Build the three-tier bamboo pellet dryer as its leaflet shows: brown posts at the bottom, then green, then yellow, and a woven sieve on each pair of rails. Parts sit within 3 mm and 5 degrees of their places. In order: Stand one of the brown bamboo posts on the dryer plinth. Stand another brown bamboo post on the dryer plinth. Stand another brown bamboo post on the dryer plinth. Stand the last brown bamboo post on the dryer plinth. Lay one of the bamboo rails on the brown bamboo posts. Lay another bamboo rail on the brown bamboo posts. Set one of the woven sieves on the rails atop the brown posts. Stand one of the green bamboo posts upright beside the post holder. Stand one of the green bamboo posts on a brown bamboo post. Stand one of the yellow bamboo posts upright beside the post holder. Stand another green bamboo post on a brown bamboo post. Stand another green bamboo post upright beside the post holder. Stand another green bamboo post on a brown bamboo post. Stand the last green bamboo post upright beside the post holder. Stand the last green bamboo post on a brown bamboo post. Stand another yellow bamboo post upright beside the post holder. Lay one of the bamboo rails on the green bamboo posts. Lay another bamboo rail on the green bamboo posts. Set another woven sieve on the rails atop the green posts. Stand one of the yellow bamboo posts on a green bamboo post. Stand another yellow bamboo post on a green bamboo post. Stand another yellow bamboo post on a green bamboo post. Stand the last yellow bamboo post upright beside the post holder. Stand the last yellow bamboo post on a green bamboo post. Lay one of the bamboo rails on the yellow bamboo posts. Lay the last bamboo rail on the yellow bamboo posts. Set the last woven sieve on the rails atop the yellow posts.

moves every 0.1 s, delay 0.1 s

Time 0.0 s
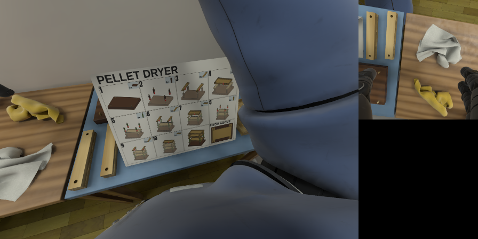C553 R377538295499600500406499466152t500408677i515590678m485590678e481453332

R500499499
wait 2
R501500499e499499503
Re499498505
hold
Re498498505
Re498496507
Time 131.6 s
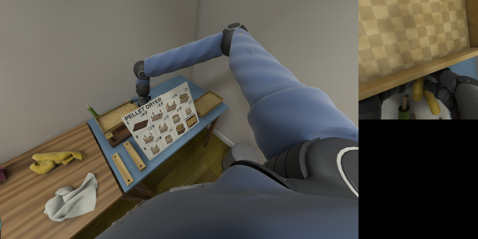C553 R430661401473593524462467586016t500481675i515520677m485520677e555548396

Rt500517493i500483494m500486495
hold
hold
R500492500
R501484502
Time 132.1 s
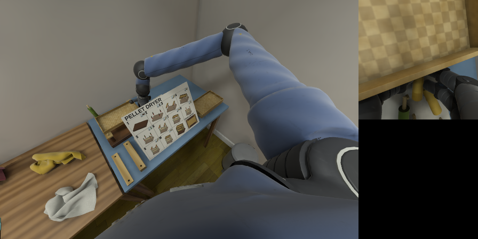C553 R430661401473593524462467586015t500482675i515519678m485519677e555548396

R503477508e509487499
R505475513499500501500e513485499
R505477517497500504500
R505482519494499507500
R503480523492498510500
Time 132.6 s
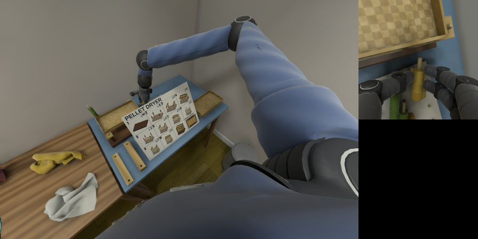C553 R432650407469593521463468587015t500482675i515519678m485519677e561542396

R503486523490497513500
R503487523490497515500
R503487523490497516500
R502488523489497516500e531520493
R502491522489497516500e526521493
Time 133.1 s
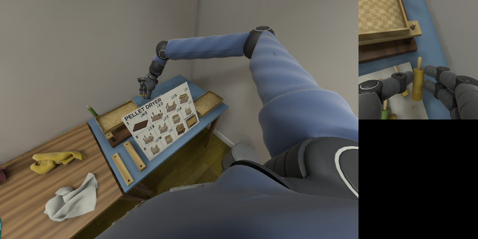C553 R433643420447585502466476591015t500482675i515519678m485519677e581550393

R501493522489498516500e521524493
R503497520489498516500
R503497519490497516500
R503501518490497516500
R501504517489497516500
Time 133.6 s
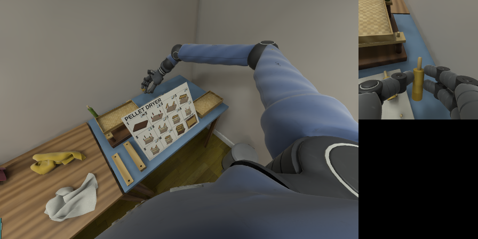C553 R434640431426565484466485593015t500482675i515519678m485519677e591561389

R501508515489498516500
R501510514490498516500
R501512513490498517500
R501513512489498516500
R501515511489497516500
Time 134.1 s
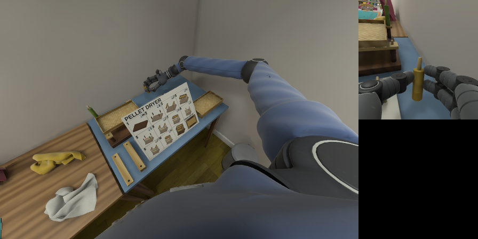C553 R434644439413540470465493593015t500482675i515519678m485519677e589579387

R500514510490498516500
R500516509491498514500
R500518506493499511500
R499519503496499508500
R499520500498500504500
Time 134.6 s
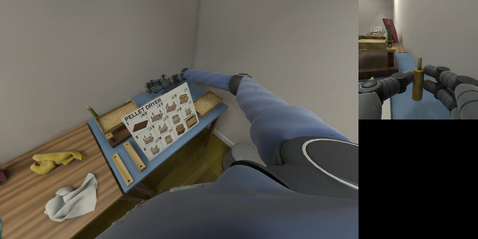C553 R435653444408510461461500592015t500482675i515519678m485519677e579596384

R499516500
R499510498
hold
hold
hold
hold
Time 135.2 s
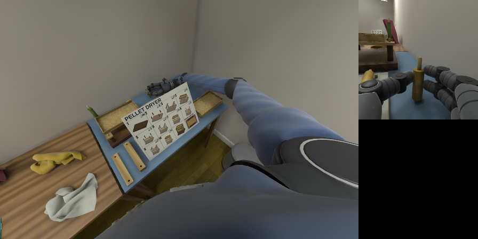C553 R435659445408508461461500592015t500482675i515519678m485519677e574602383

R500500499
R500502499500500501500
R499503499
R499503498
R499502498
R500503498
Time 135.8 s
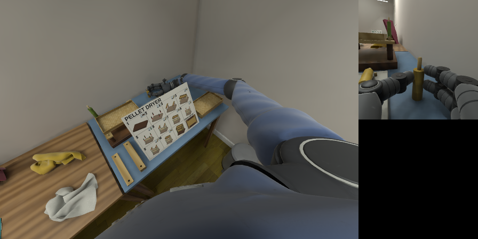C553 R435660445408507461461500592015t500482675i515519678m485519677e573603382

R500498498
hold
R499498499
hold
hold
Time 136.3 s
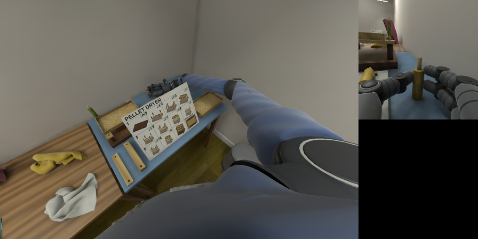C553 R435660445408507461461500592015t500482675i515519678m485519677e573603382

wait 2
R499499499501500500500
Rt500513495i500486495m500490497
Rt500511497i500488496m500492498
R500498498t500506498i500493498m500496499
Rt500501500i500499500m500499500
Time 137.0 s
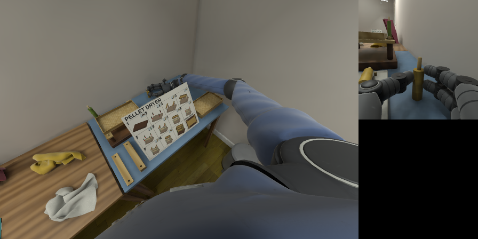C553 R435660445408507461461499592015t500481676i515519678m485519677e573603382

Rt500500499i500501500m500501500
Rt500498499i500502499m500502499
Rt500498499i500503499m500503499
hold
Ri500502500m500502500
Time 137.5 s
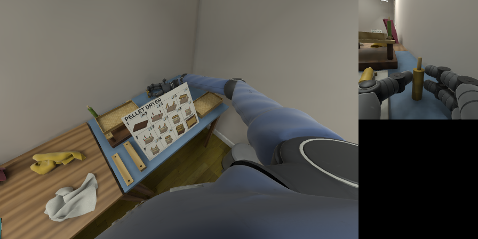C553 R435660445408507461461499592020t500479675i515521677m485521677e574603382

Rt500498501i500502501m500501501
Rt500491501i500507501m500507501
R499498499i500507501m500507501
R503494500t500492501i500507501m500507501
R511488503i500504500
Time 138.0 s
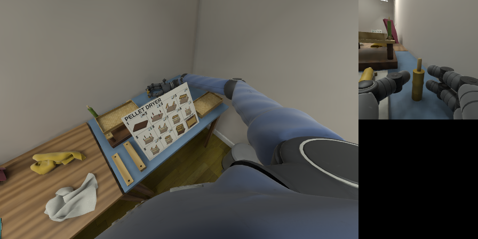C553 R435660445408507461461499592033t500472676i515527678m485527678e574603382

R516484506501500500500
R516483505503499500500t500499500
R511484502507499499500
R506486499512499499500
R502486496516498499500i500499500
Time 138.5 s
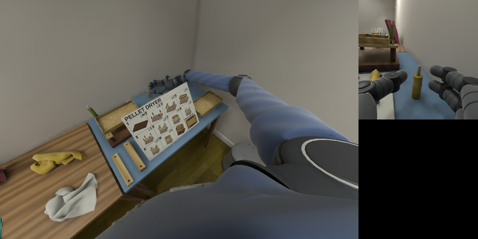C553 R442654448408509461461494592041t500468677i515531678m485531678e580597383

R501485496518497499500
R502484496518497498500t500501500
R501485495518496498500
R502484496519495498500
R501484496519495498500
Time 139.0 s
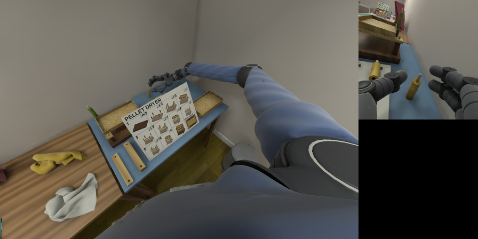C553 R443647446410523462456467583040t500468677i515530678m485531678e587584386

R501484496518495498500i500499500m500499500e503467506
R502484495518494498500
R502484496518493498500
R501485496518493498500
R500485495518493497500t500501500i500499500m500499500
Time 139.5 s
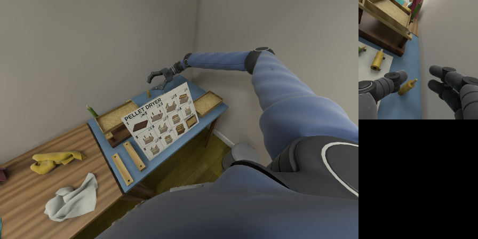C553 R444639445415539464447442562039t500469677i515530678m485530678e590566389

R501486494518492497500
R501488493517491497500
R501491492516491497500
R500493491517491497500t500501500m500499500
R500495489517490497500e493472502
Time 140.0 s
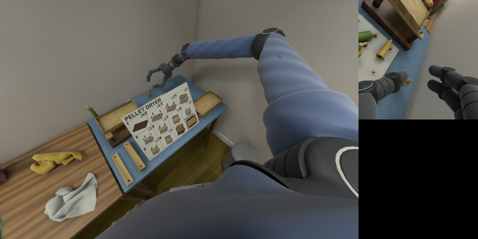C553 R445634442422553467438428532037t500469677i515529678m485529678e590549390

R500496489516489497500e489471502
R500497489515489497500e491474502
R500498489515489497500i500499500e490476501
R501497489515489497500
R500497488515488496500
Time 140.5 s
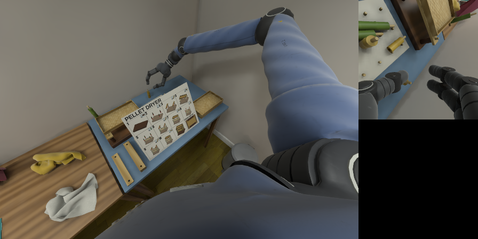C553 R446633437431566471432427496036t500470677i515529678m485528678e587534390

R500497488515488496500
R500498489514487496500t500501500i500499500m500499500
R501498489513487496500
R500497489513487496500e487485500
R500497488513486495500e487487500
